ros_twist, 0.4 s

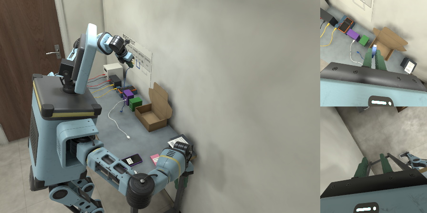R 421 -501 966, -7 -26 -96, -96 27 0, 36. L 485 221 1308, 52 21 -83, 37 -93 0, 11. Base. Camera -75 -969 1907, 47 67 -57, 85 -52 7

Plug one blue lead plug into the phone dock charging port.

right_twist: {linear: {x: 0.000, y: 0.000, z: 0.000}, angular: {x: 0.00, y: 0.00, z: 0.00}}
right_gripper: {position: 0.036}
left_twist: {linear: {x: -0.016, y: 0.195, z: -0.148}, angular: {x: -0.02, y: 0.09, z: 0.09}}
left_gripper: {position: 0.000}
cmd_vel: {linear: {x: 0.000, y: 0.000}, angular: {z: 0.000}}
